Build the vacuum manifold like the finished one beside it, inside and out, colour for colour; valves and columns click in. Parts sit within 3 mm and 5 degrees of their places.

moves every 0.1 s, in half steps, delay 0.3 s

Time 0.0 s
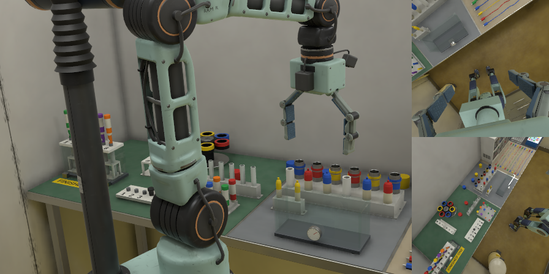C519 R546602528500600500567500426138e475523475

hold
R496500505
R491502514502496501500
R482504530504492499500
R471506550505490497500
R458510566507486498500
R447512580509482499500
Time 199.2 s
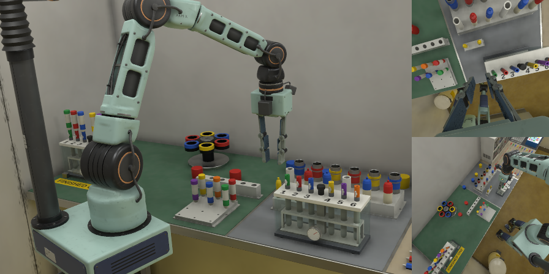C519 R530639614500600500584500446032e458532580

R467510536500536500500
R467510536500536500500
R469510536500536500500
R470510534500536500500
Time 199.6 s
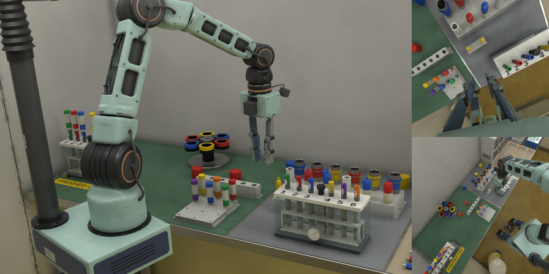C519 R523641622500600500566500425032e455532583

R467510536500536500500
R467510536500534500500
R467510536500534500500
R470510534500536500500
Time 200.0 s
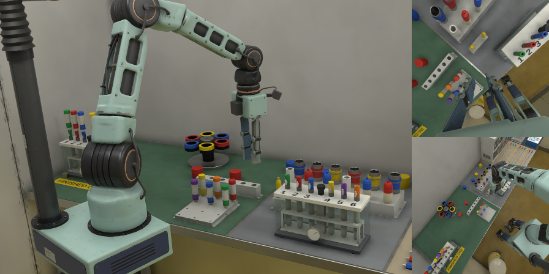C519 R516643630500600500543500410032e451533587

R470510534500536500500
R467510536500536500500
R467510536500536500500
R469510536500536500500
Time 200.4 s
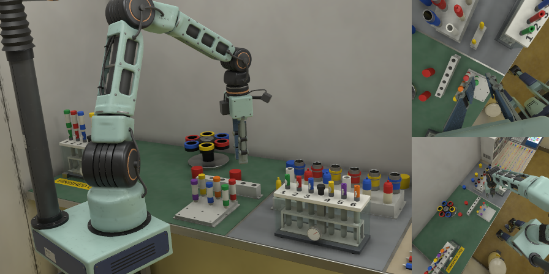C519 R509646638500600499517499401032e448534590

R469510536500536500500
R470510534500536500500e476512522
R471508533502534501500e476512522
R474510529502532501500e481510519
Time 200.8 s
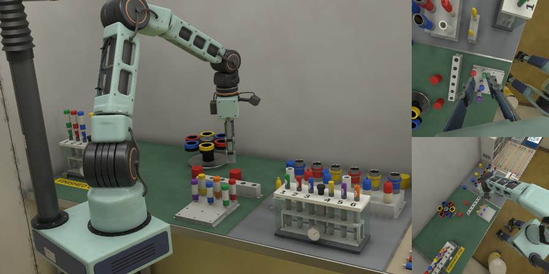C519 R502648646500600499489499401032e444535595

R481508521500532500500
R486508517500528500500
R486512517500524500500
R484518518500520500500
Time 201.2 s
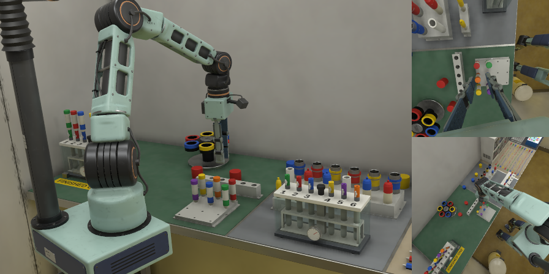C519 R495650652500600500464500407032e439538599

R484536518500512500500
R484552518
R490552511
R496540505
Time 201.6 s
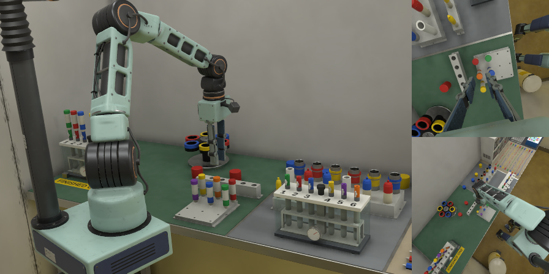C519 R493653655500600499449499414032e437540603

R500522500
hold
hold
R500500500
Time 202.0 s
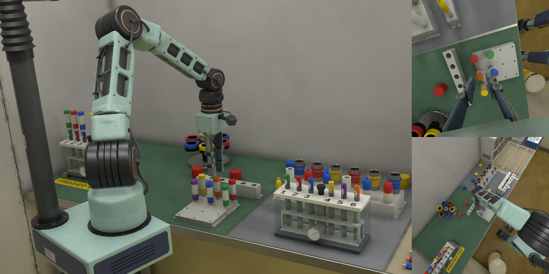C519 R490664658500600499448499415032e437544608

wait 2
R500504500
R499512502
R499522502
R499528502
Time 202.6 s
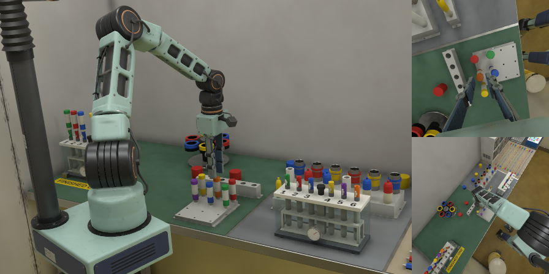C519 R490664658500600500448499415032e437545609

R499528502
R499522502
R499514502
hold
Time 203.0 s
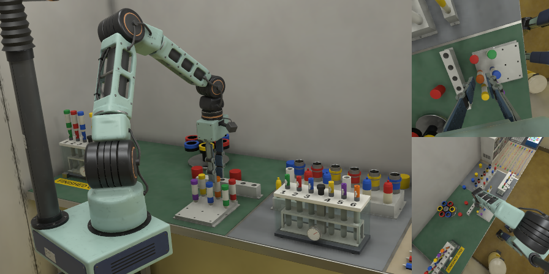C519 R490669658499600499448499415032e438547611

hold
R500500500500500500468
hold
hold
hold
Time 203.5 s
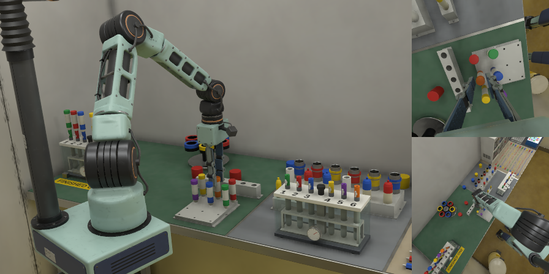C519 R490672659500600499448499415032e439548612

hold
hold
hold
hold
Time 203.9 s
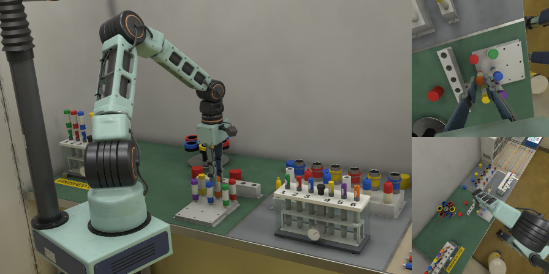C519 R490672659499600499448499415020e439548612

R500488500
R501474498
R501454498
R501434498
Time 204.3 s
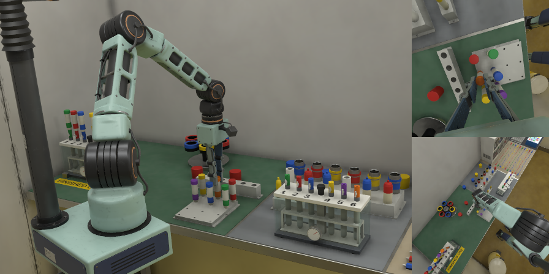C519 R490672659499600499448499415020e439548612

R509414492
R521404481
R538410466
R551422451
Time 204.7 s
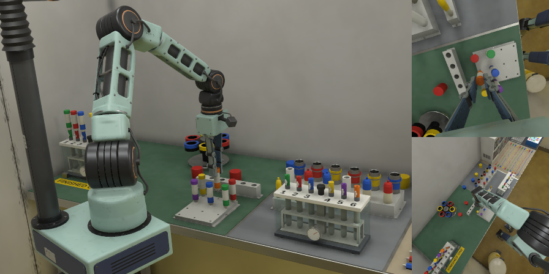C519 R490662659500600500448500415019e437544608

R563440441e518482470
R572458435
R577470430
R580476429
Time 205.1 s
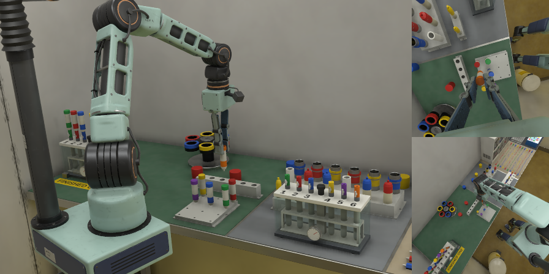C519 R498642652500600500448500415019e439537597

R580476427
R580478429501502498500
R578478427
R580476427
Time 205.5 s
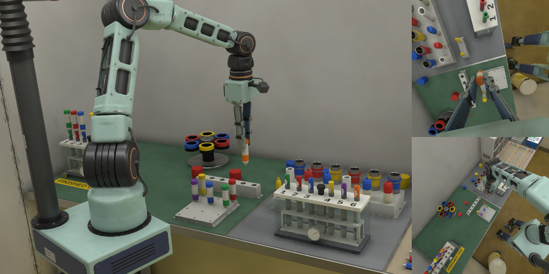C519 R515634637499600500448499415019e445535593

R580476427
R580478429498500499500
R577478430
R578476429e553522498
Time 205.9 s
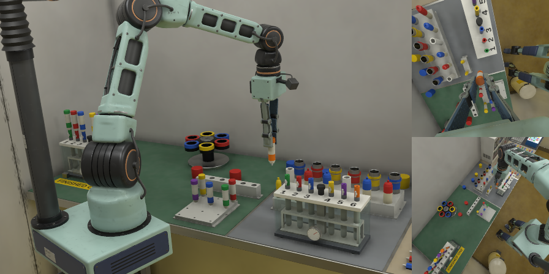C519 R533629621500600500447500415019e454535590

R580476427e558524496
R580476427e564526489
R580478429e566530484
R578478429
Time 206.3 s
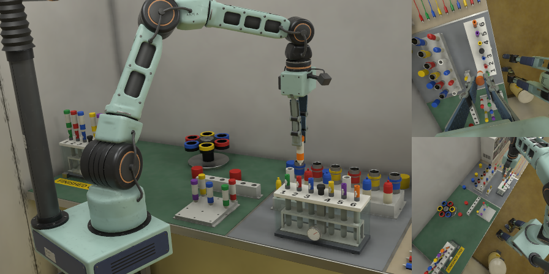C519 R551624605500600499447499415019e466539589

R571484437501502498500
R562494444
R545514460
R530532472
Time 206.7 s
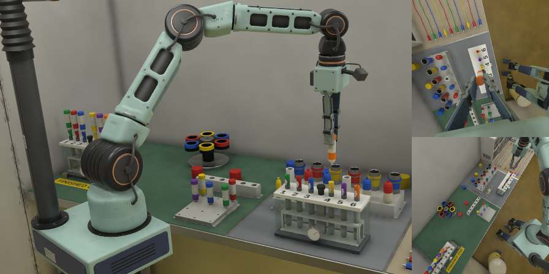C519 R568619589499600499447499415019e481546586

R517540487
R506538496
R500522500
R500508500
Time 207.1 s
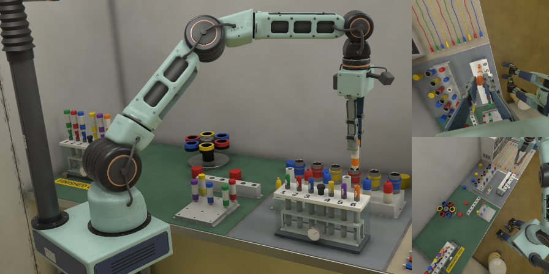C519 R579621580500600500447500415019e491552581

hold
hold
hold
R499504504
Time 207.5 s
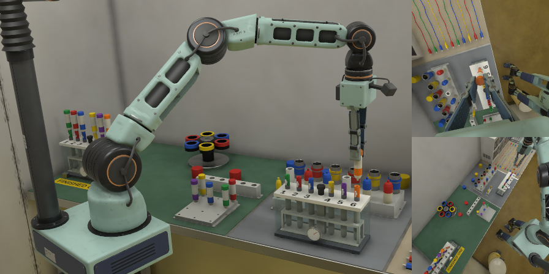C519 R580627579500600500447500415019e492553582

R496510505501500498500
R496516505
R499518502
R502520501
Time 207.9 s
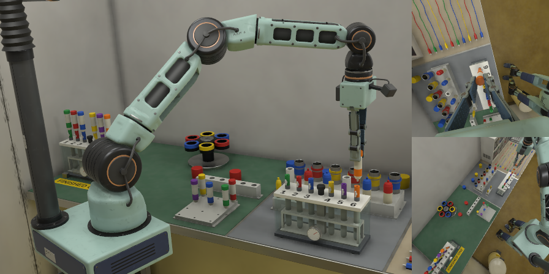C519 R580628579500600500447500415019e492553582

R500520500
R500522500
R500524500
R500534500
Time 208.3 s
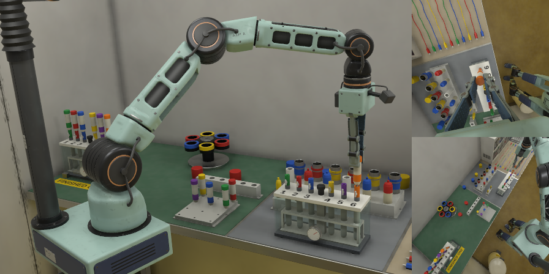C519 R580632580501600500447500415019e491553583

R502540501
R502546501
R500550500
R499548502
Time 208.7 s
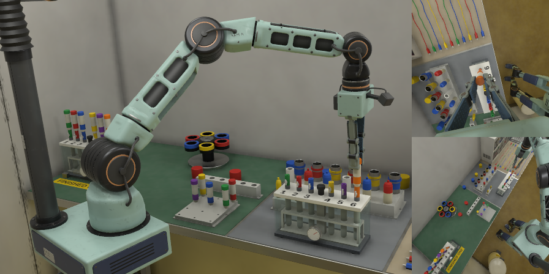C519 R579633580502600500447502415019e491553583

R499544502
hold
hold
R500526500
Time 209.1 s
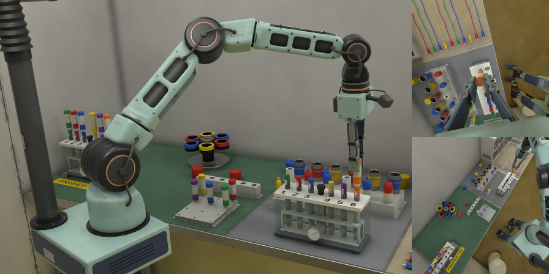C519 R580634580503600500447502415020e491553583

R500512500
R498502499
R497494501
R497492501
hold
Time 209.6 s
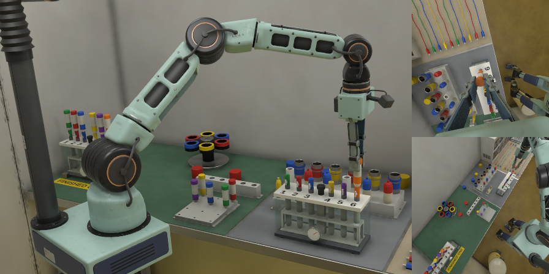C519 R580634580502600500447501415019e491553583

hold
hold
hold
R500502500
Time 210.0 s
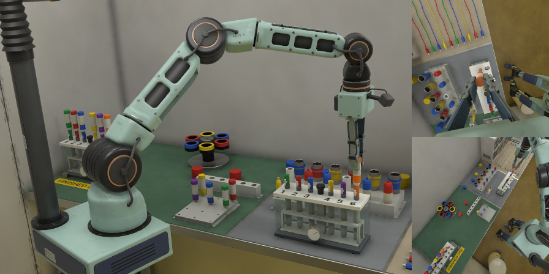C519 R580633580501600500447500415019e491553583

R500506500502500501513
hold
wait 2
R500502500
hold
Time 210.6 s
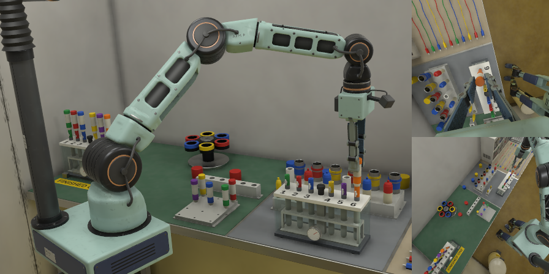C519 R580634580501600500447501415032e491553583

hold
R500490500
R500476500
R498458499e496496501
R495446503
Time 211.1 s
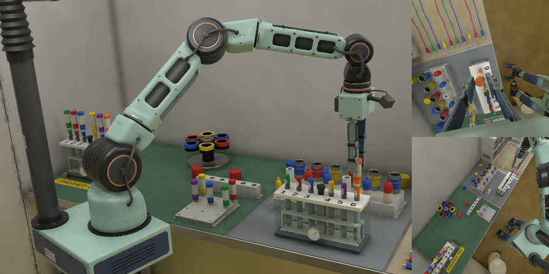C519 R580634580501600501447501415032e492553583

R486452510
R474466517
R456490532
R441510546
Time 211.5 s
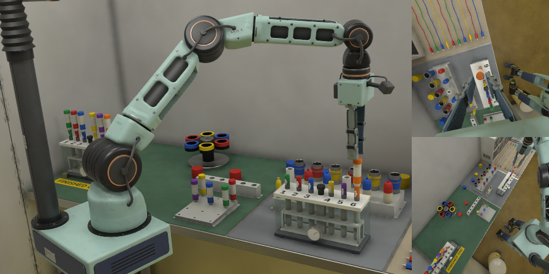C519 R579626580501600501447501415032e490552583

R428520554497498501500
R418524560
R415526561
R413526562
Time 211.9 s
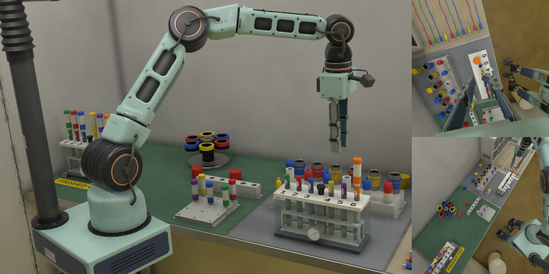C519 R568623588501600500447501415032e481546585

R415526563e436476509
R415526561e443480507
R415526563e447482502
R415524561e452486499
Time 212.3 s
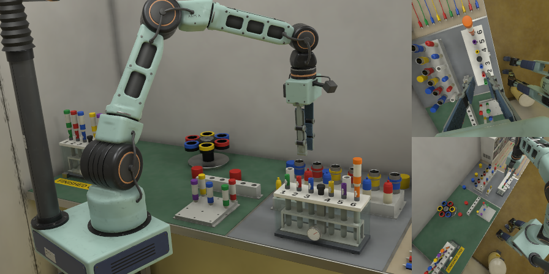C519 R549629602501600500447500415032e465538587

R415526563
R416526563
R417526561
R415526563
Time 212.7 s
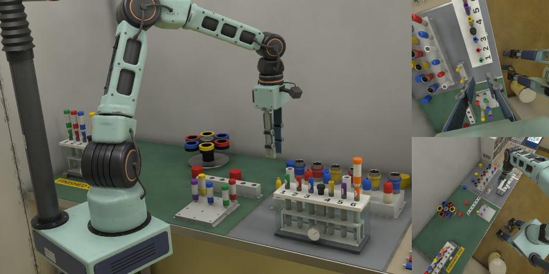C519 R530634615501600499447500415032e453534588

R415526563
R415524561499498502500
R415526563
R416526563
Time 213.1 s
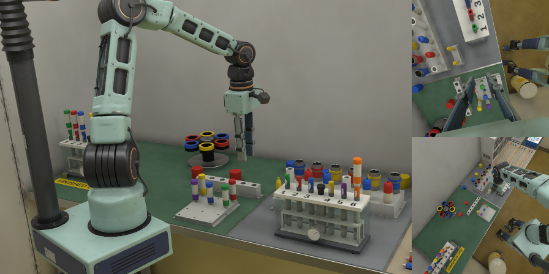C519 R511640629501600499447500415032e443532587

R414526565e465510522
R417526561e465512524
R423530557e470514526
R434534548e476516528
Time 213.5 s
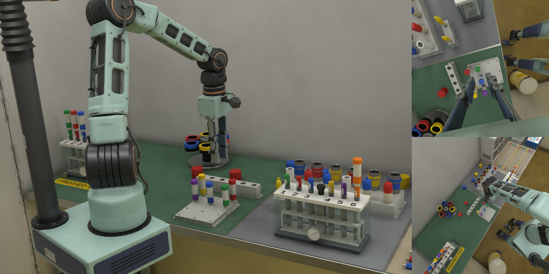C519 R492646643501600499448500415032e437532590

R453546535
R469558524
R486554510
R497540503
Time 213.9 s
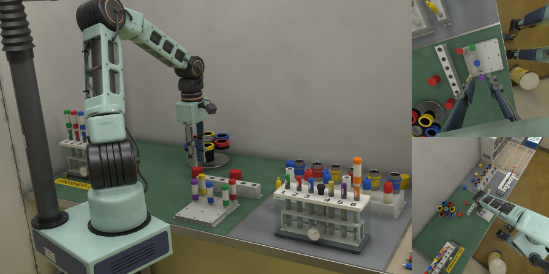C519 R475653654501600499448499415032e429535596

R500522500
R500508500
hold
hold
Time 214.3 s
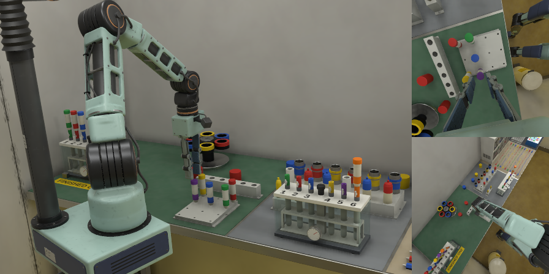C519 R472664656500600499448499415032e428540602

R500504500
R500512500
R498522499
R498526499
R500526500
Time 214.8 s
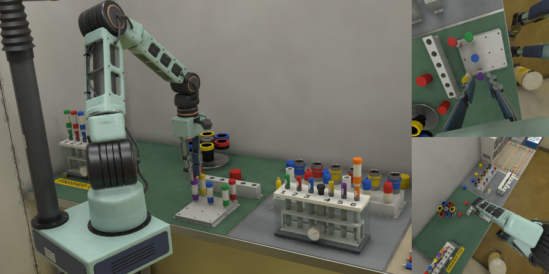C519 R472664656500600499448500415032e429540603

R499522502
R497514501
hold
hold
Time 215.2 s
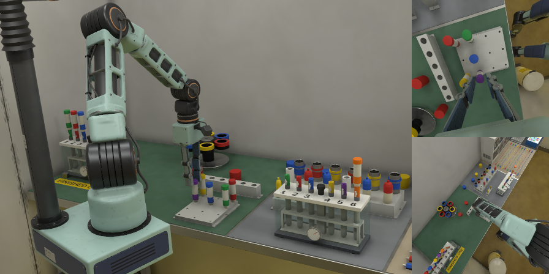C519 R472669656500600499448500415032e429542606

R502500501500500500468
hold
hold
hold
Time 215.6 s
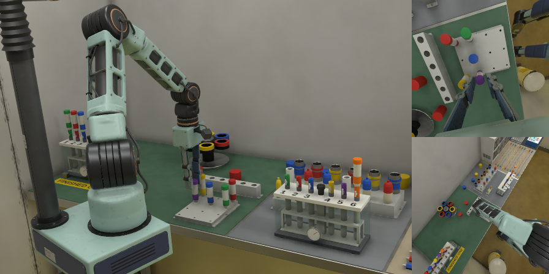C519 R472672656500600499448500415032e429543607

hold
hold
hold
hold
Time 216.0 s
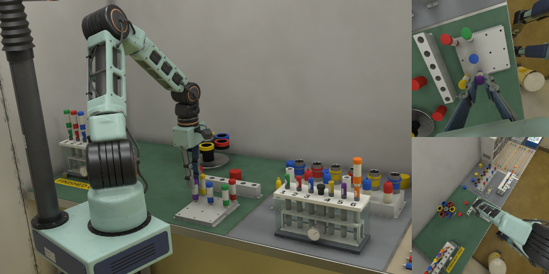C519 R472672656500600499448500415020e429543607

R500490500
R500478500
R500458500
R501438498
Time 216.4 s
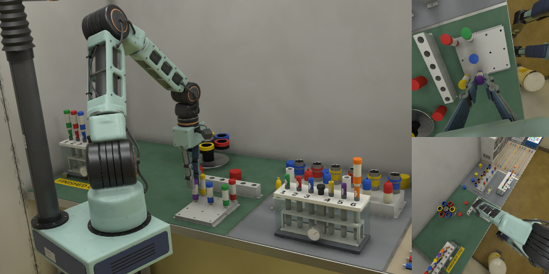C519 R472671656500600499448500415020e429543607

R507420492
R518408485
R533410475
R549422465
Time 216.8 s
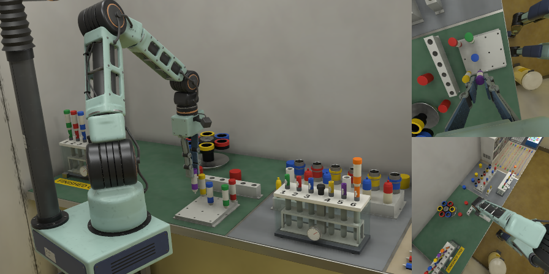C519 R472660656501600500448500415019e428539602

R563438453499500502500
R575454444e521488473
R580468442
R582476442
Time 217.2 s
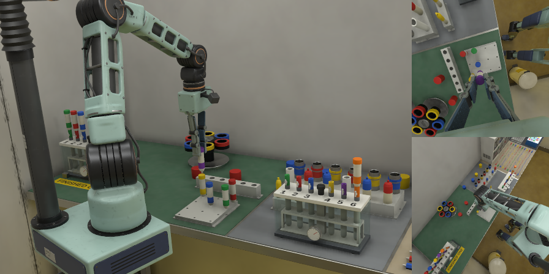C519 R481642650500600500448500415019e431532590

R582478440
R583478439
R583480439
R582480440
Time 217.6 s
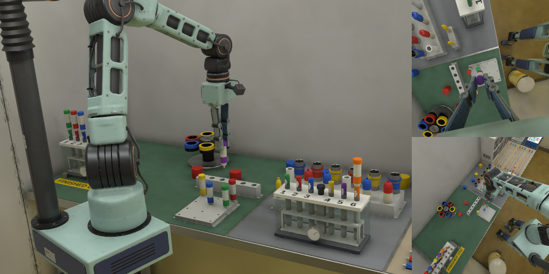C519 R499635637500600500448500415019e437530585

R580480440
R582478440
R582478440
R583478439
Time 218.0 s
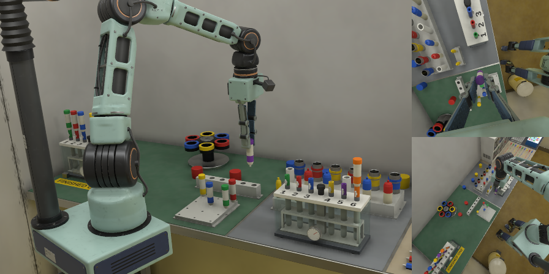C519 R518630624499600500448499415019e444530584

R582478440
R582478440e553522513
R582480440e555524512
R583480439
